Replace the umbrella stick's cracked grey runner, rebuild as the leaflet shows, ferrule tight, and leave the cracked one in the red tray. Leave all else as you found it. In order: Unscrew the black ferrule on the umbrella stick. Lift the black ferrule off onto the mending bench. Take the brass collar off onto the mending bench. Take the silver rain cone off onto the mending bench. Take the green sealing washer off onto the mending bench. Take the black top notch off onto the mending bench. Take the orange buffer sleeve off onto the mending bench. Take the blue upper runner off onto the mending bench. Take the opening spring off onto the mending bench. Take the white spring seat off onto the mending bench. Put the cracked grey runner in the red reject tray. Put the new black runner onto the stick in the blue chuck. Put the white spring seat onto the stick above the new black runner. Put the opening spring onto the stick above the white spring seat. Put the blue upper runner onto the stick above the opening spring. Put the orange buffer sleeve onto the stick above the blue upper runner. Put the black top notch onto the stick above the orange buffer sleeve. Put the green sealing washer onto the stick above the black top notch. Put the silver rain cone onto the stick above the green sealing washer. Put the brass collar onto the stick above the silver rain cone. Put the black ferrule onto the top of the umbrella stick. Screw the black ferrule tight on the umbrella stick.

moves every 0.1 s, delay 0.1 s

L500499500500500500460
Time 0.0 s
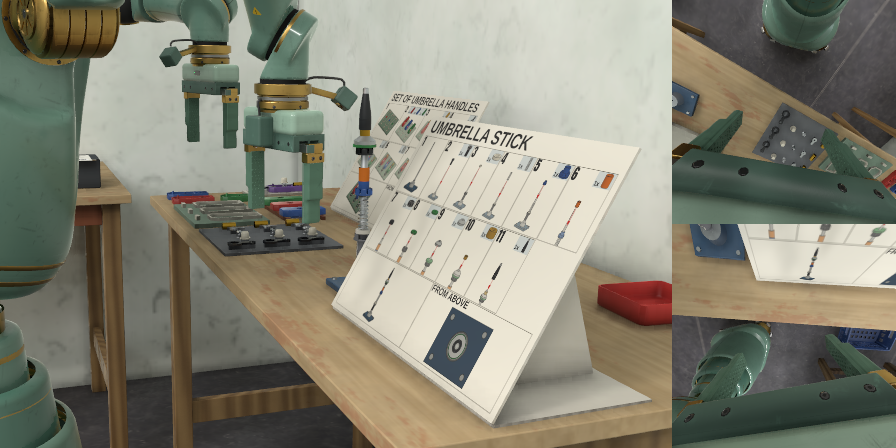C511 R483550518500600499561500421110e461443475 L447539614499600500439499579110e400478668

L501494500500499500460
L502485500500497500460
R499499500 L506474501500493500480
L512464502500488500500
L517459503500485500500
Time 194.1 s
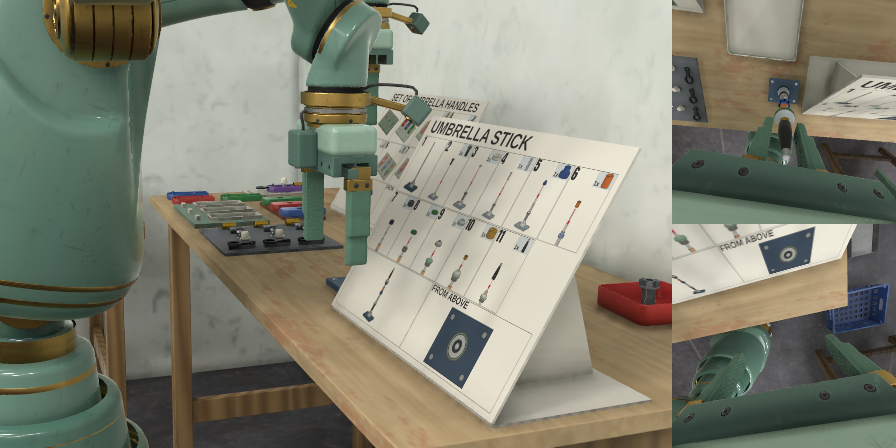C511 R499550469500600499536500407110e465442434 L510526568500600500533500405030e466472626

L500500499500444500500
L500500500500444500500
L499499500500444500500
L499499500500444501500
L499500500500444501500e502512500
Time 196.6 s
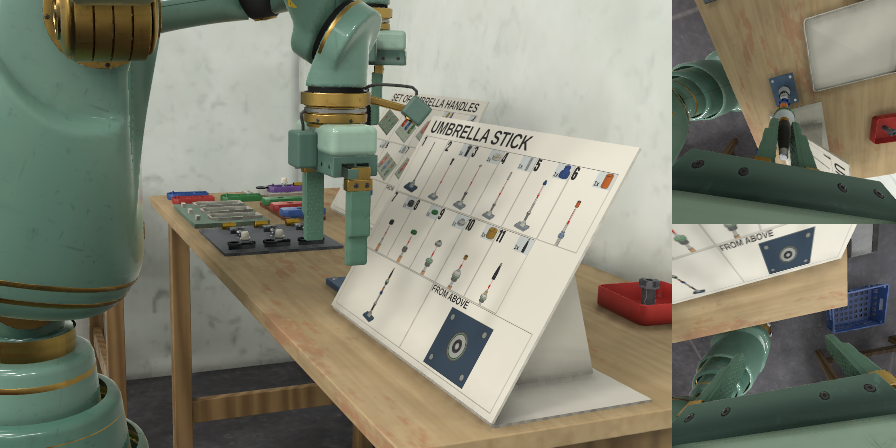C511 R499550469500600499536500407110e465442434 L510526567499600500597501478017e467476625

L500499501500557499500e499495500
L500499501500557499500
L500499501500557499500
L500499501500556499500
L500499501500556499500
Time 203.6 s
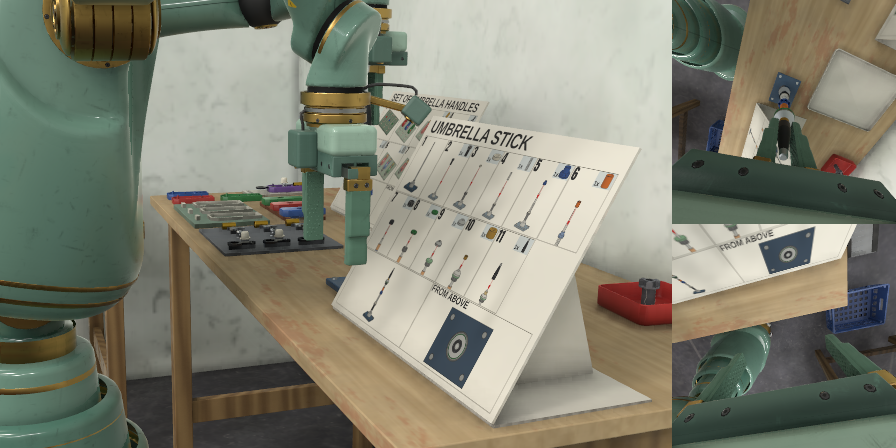C511 R499550469500600499536500407110e465442434 L509526567499600500588500548017e468480626

L500499501500557499500
L500499501500557499500
L500499500500557499500
L500499500500557499500
L500499500500557499500
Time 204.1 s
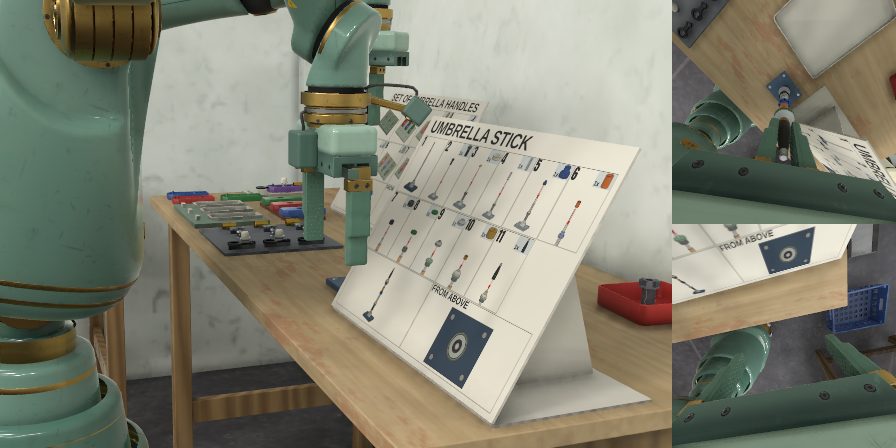C511 R499550469500600499536500407110e465442434 L510526567499600500580501440017e467474625

L499499501500556498500
L499499501500556498500
L499499501500556499500
L499499501500556500500e499497500
L499499501500556500500
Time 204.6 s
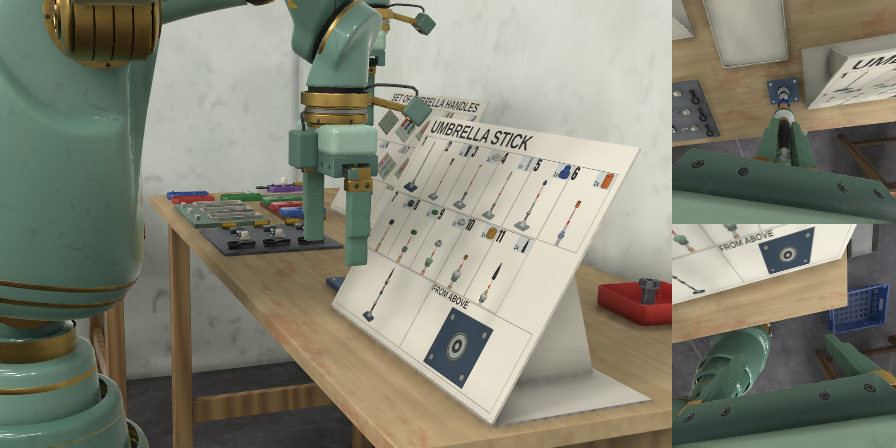C511 R499551469500600499536500407110e465442434 L510526567500600500500500400017e466470625

L499499501500557499500
L499499501500557499500
L499499501500556500500
L499499501500556500500
L499499502500556499500
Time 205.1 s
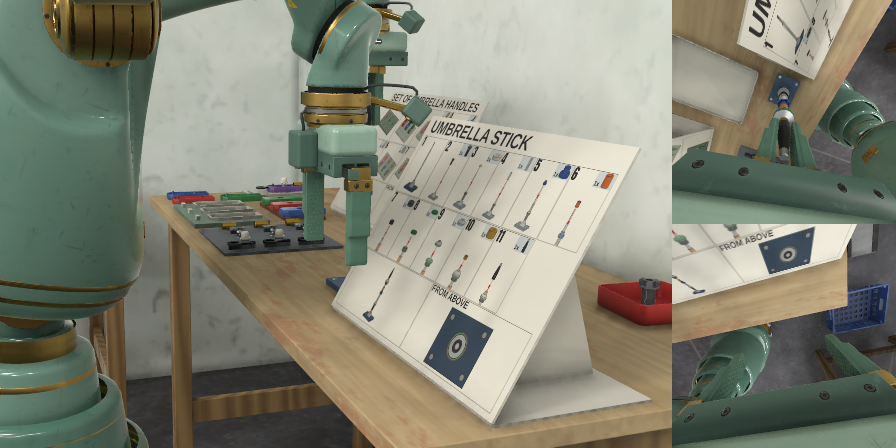C511 R499550469500600499536500407110e465442434 L510527567500600500409500458017e465468624

L499499502500556499500
L499499502501556499500
L500499501501556499500
L500499501500556499500
L500499501500556499500
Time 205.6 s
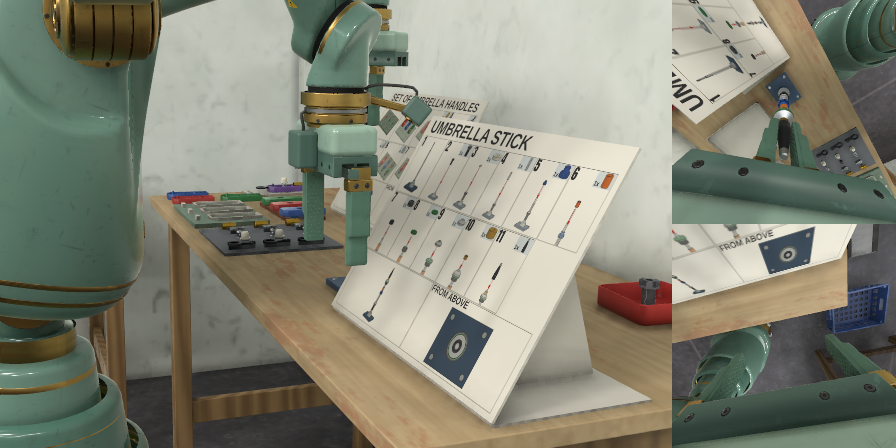C511 R499550469500600499536500407110e465442434 L509527567499600500417499556017e465465623

L500499501500556499500
L500499501500557499500
L500499501500557499500
L500499501500544499500
L500499500500522499500
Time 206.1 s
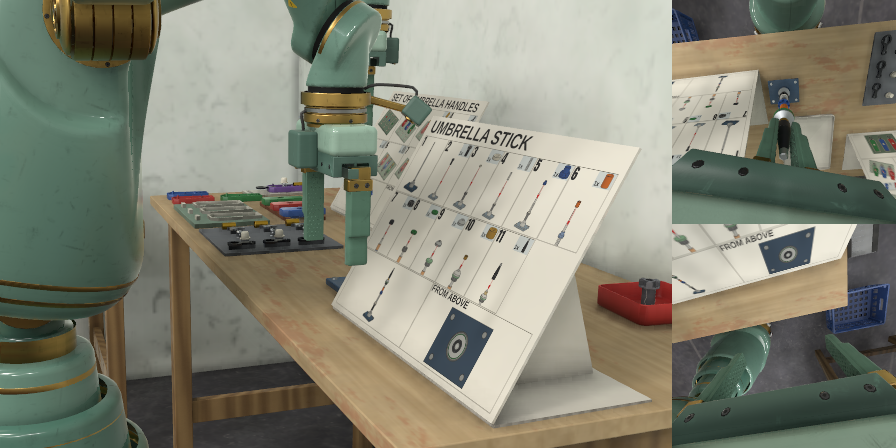C511 R499550469500600499536500407110e465442434 L509527567499600500496500600017e464463623

hold
hold
L500499500500500499513
hold
hold
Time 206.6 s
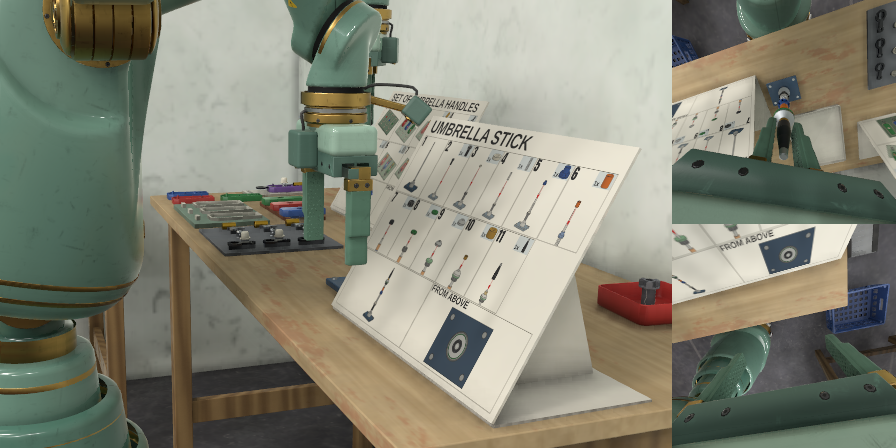C511 R499550469500600499536500407110e465442434 L509527567500600500516500599030e464463623

hold
L500500500500496500500
L500500500500477500500
L499500500499456500500e501505503
L499499500499446500500
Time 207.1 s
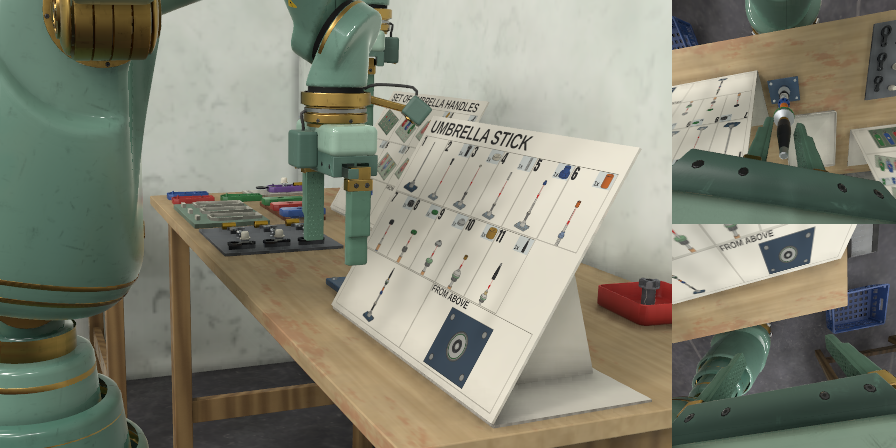C511 R499550469500600499536500407110e465442434 L510527567500600500493500600030e464463623

L499499501500444500500
L500499500500444500500
L500500500500444500500
L500500500499443500500
L499500500499443500500
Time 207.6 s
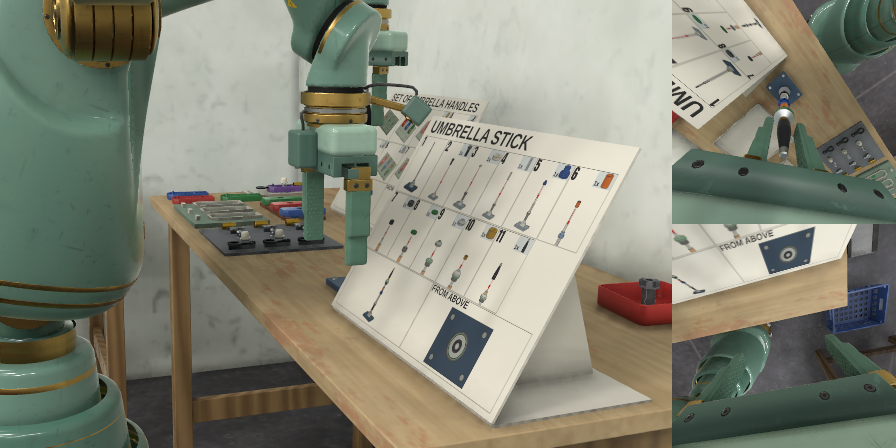C511 R499550469500600499536500407110e465442434 L510527567500600500416500555030e464465623

L499499500500444501500e501506502
L500499500500444501500
L500500500500444500500
L499500500500444500500
L499499500500444500500
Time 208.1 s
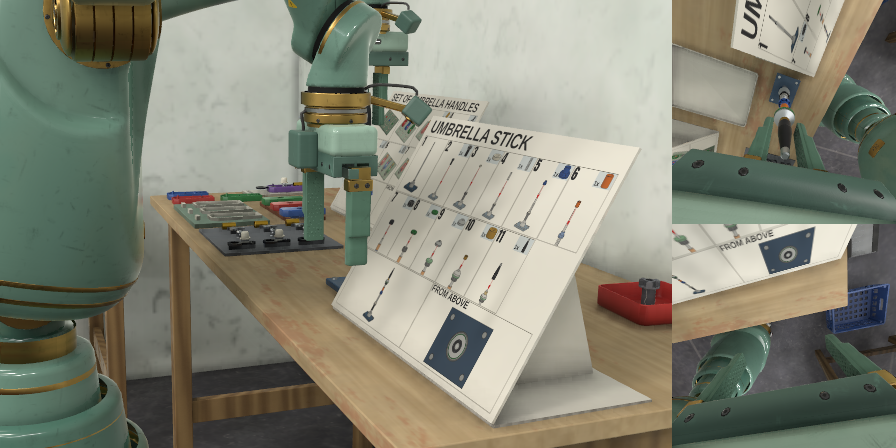C511 R499550469500600499536500407110e465442434 L510527567500600500410500456030e465467624

L500499501500444500500
L500500501500444500500
L499500500500443500500
L499500500500443500500e502510502
L499500500500444500500
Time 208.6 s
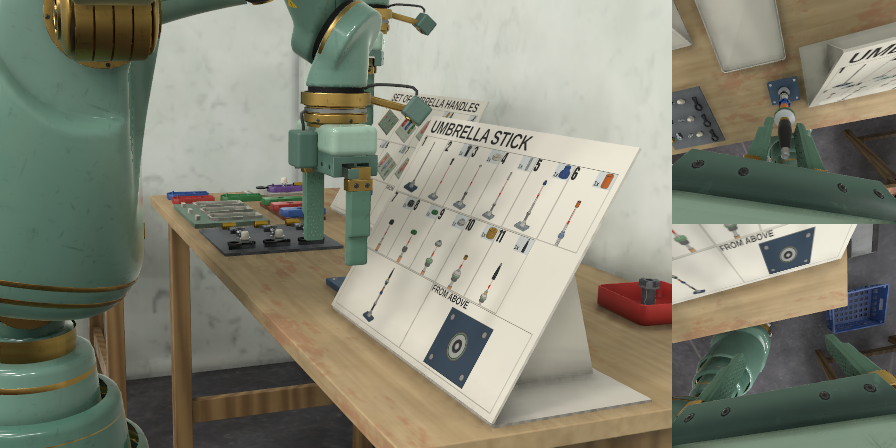C511 R499550469500600499536500407110e465442434 L510527567500600500492500400030e466469625

L500499500500444500500
L500499500500444500500
L500499500500444500500
L499500500499444501500
L499500500499444500500
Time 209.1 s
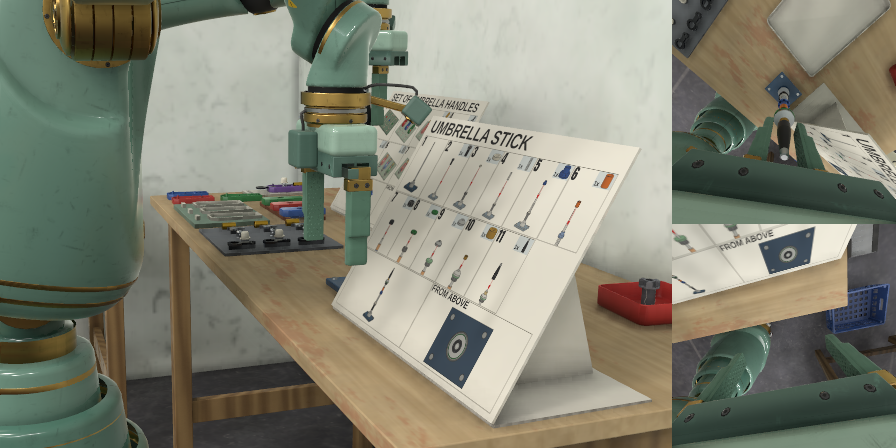C511 R499550469500600499536500407110e465442434 L510526567500600500587500450030e467474625

L499500501500444500500
L500500500500444501500
L500500500500444501500
L499500500500444500500
L499500500500447500500e502513500
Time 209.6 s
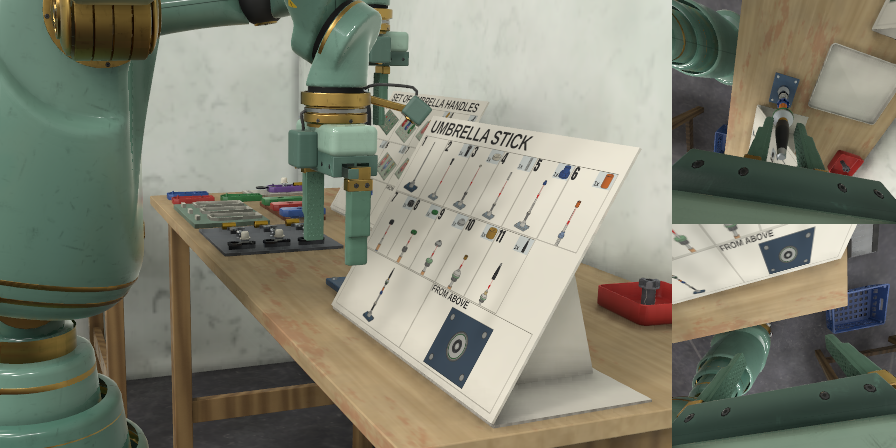C511 R499550469500600499536500407110e465442434 L510527567500600500587500549030e467478626

L499499500500466500500
hold
hold
L500500500500500500500
hold
L500500500500500500479
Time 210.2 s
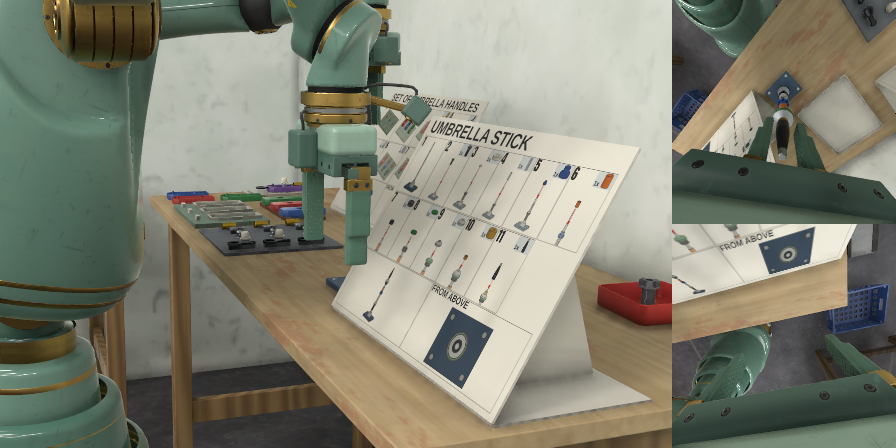C511 R499550469500600499536500407110e465442434 L510526567500600500561500579030e468482626

L499499500
hold
hold
L500499502500504500500
L500499501500523500500
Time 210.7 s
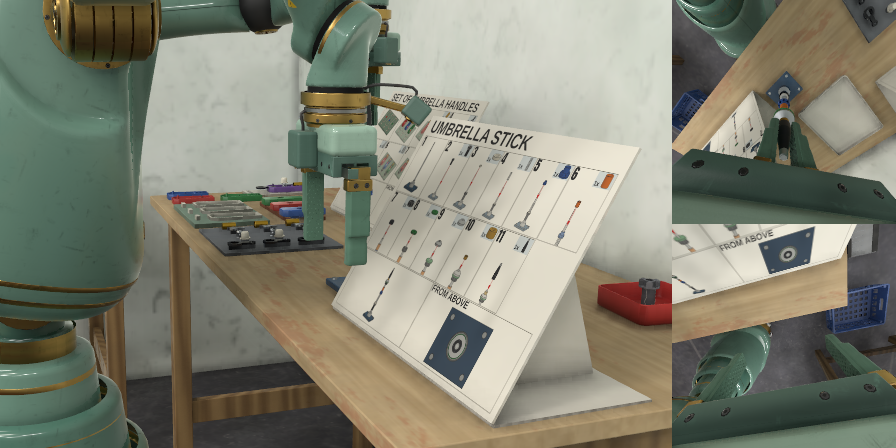C511 R499550469500600499536500407110e465442434 L509527567500600500561500579016e468482626

L500499501500544500500
L500499501500554500500
L500499501500556499500
L500499501500557499500
L500499501500557499500
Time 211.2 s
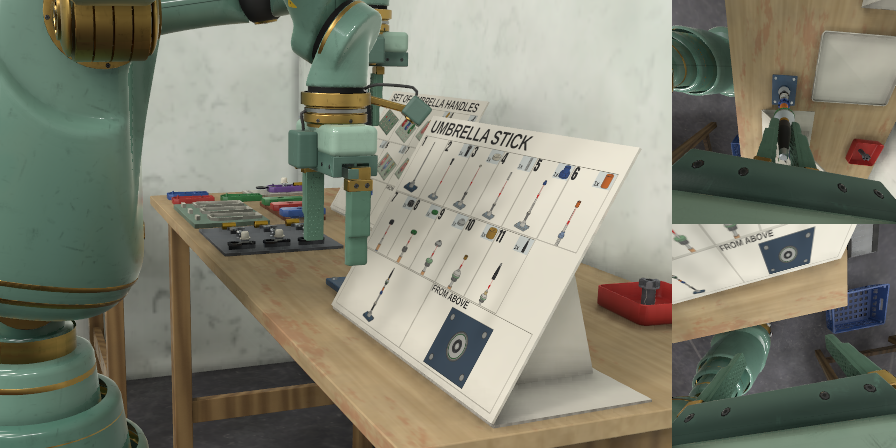C511 R499550469500600499536500407110e465442434 L510527567500600500600500509016e467478626

L500499501500557499500
L500499501500557499500
L500499501500557499500
L499499501500557499500
L499499501500558499500
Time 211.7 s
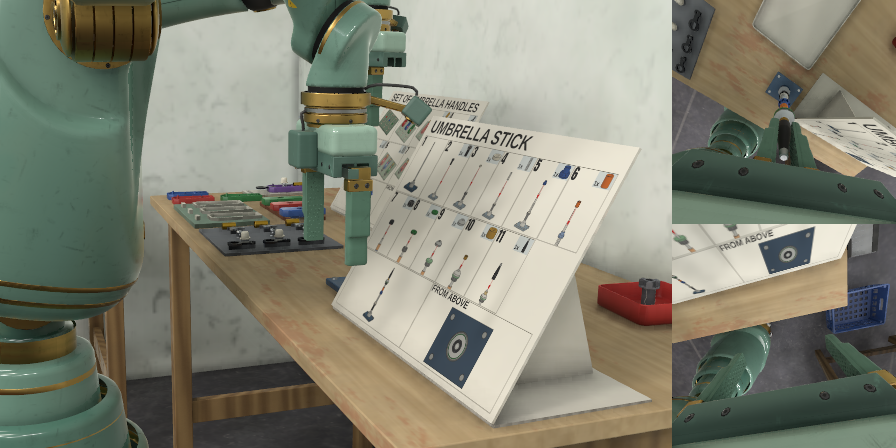C511 R499550469500600499536500407110e465443434 L510527567499600500559501419016e466473625

L499499501500558499500
L499499501500557499500
L499499501499557499500
L499499501499557499500
L499499501500557499500e498497502
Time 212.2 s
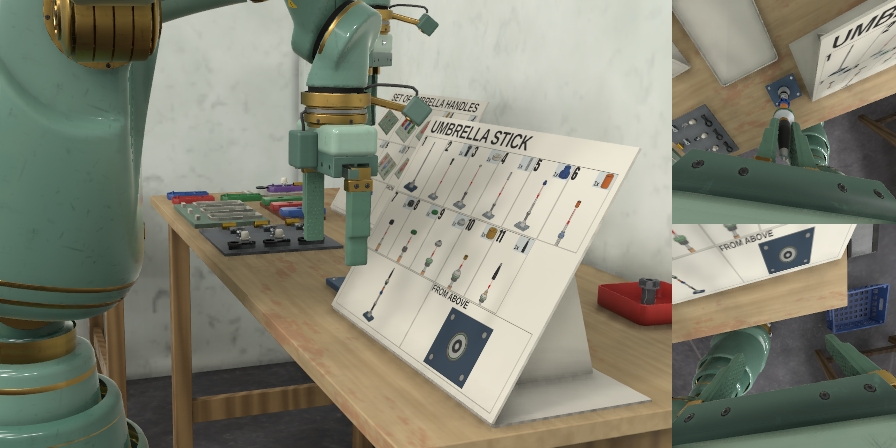C511 R499551469500600500536500407110e465442434 L510527567499600500460500408016e466469624

L499499501500557499500
L499499501500557499500
L499499501500557499500
L499499501500557499500
L499499501500557499500
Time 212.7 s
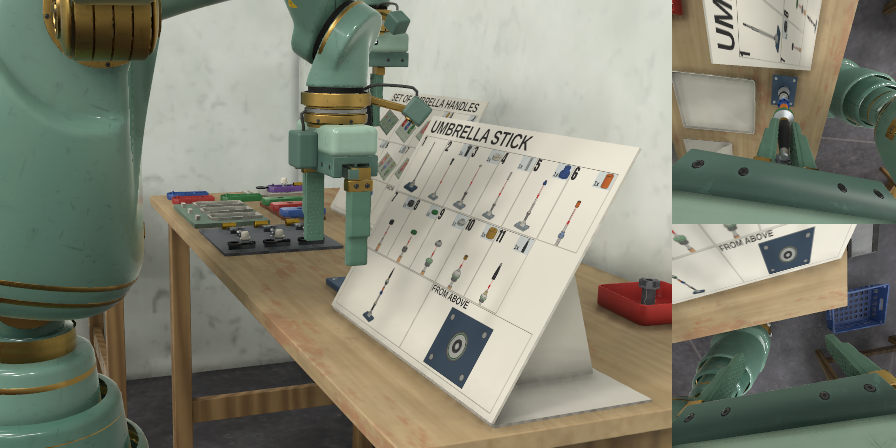C511 R499551469500600499536500407110e465442434 L510527567500600500401500487016e465467624

L499499501500557499500
L499499501500557499500
L500499501500557499500
L500499501500557499500
L500499501500557499500
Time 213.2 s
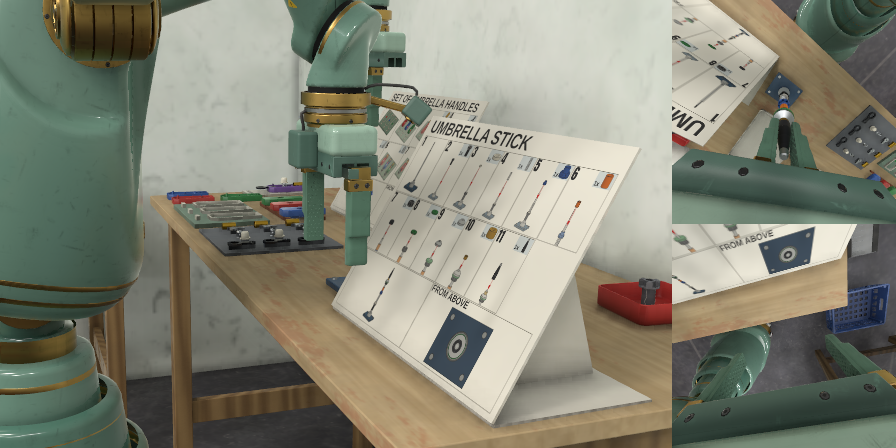C511 R499550469500600499536500407110e465442434 L509527567499600500438499578016e464464623

L500499501500557499500
L500499501500554499500
L500499500500535499500
hold
hold
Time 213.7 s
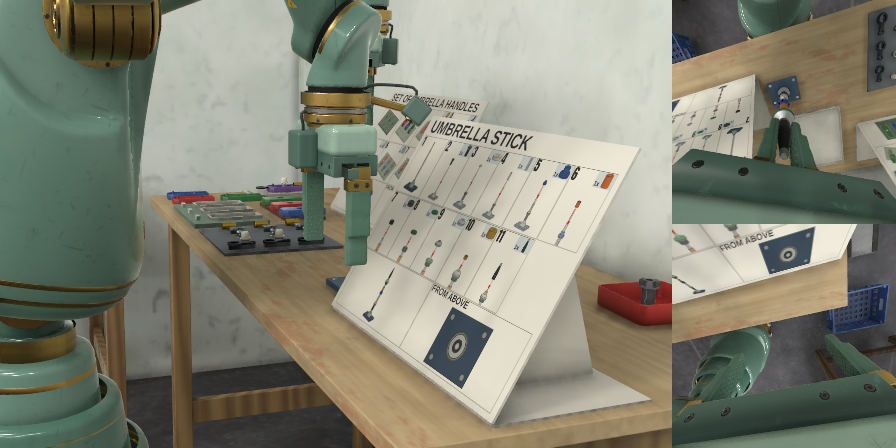C511 R499550469500600499536500407110e465442434 L509527567499600501514499599016e464463623

hold
L500499500499501499514
hold
hold
L499499500500500500500
L499500500500488500500
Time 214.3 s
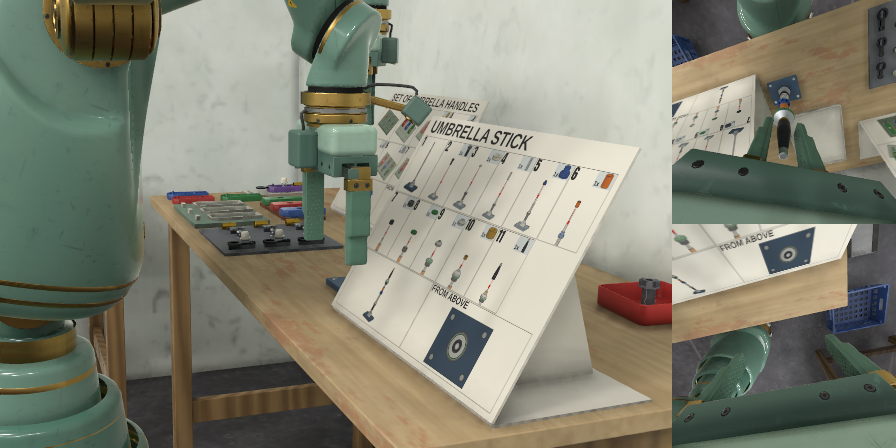C511 R499550469500600499536500407110e465442434 L510527567500600500516500599030e464463623

L500500500500466500500
L500500500500451500500e501506502
L499499500500446500500
L499499500500445500500
L499499500499445501500
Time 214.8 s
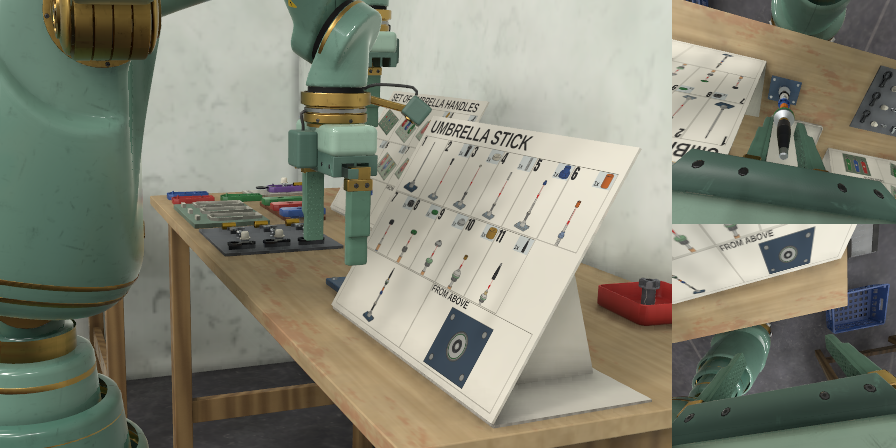C511 R499550469500600499536500407110e465442434 L510527567500600500456500590030e464464623

L500500500499445500500
L500500501500445500500
L499500501500445500500
L499499500500445500500
L500499500500445500500
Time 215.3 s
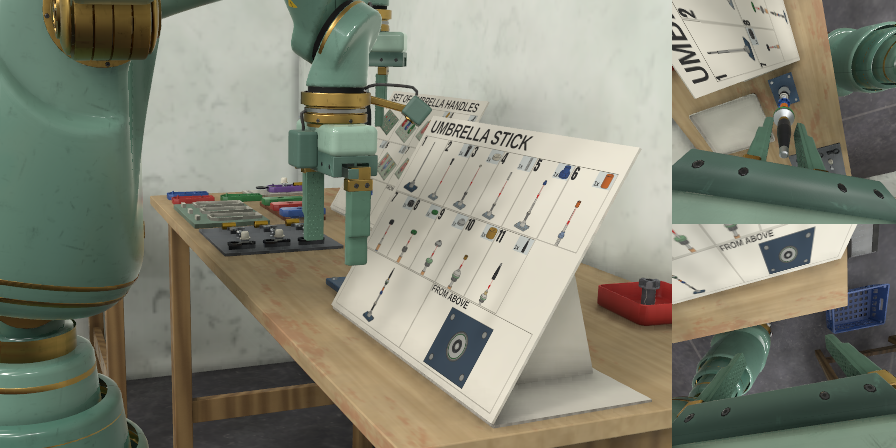C511 R499550469500600499536500407110e465442434 L510527567500600500402500520030e465466624

L500499500499445500500
L500500500499445500500
L499500500500445500500
L499500500500445500500
L499499500500445501500e502508501
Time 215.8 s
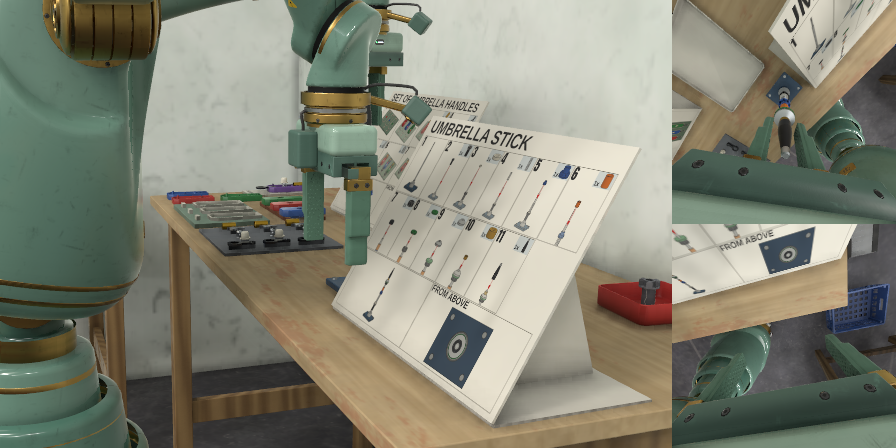C511 R499550469500600499536500407110e465442434 L510527567500600500439500421030e465468625

L500499501500445501500
L500500500500445500500
L500500500500445500500
L499500500500445500500
L499500500500445500500
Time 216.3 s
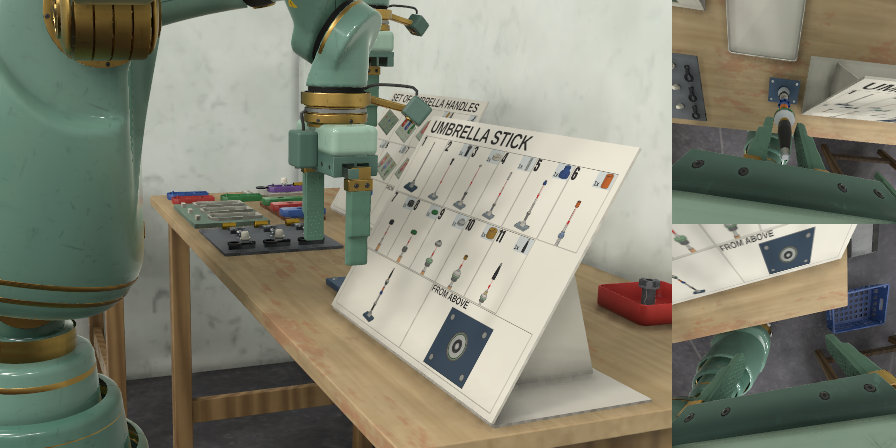C511 R499550469500600499536500407110e465442434 L510527567500600500534500406030e466471625

L499499500500445500500
L500499500500445500500
L500500500500445501500
L500500500499445500500
L499500500500445500500e502512501
